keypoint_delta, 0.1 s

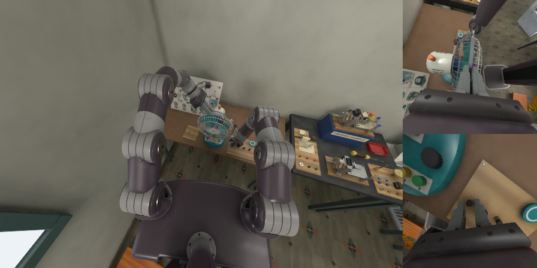R 235 869 474, -8 98 16, 91 0 42, 24. L 42 560 522, 60 77 -21, -32 -1 -95, 8. Base. Camera 902, 0 84 55, 100 0 0

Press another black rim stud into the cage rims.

R499500500522500511479500491 L498499500503501507498501491 B500500500
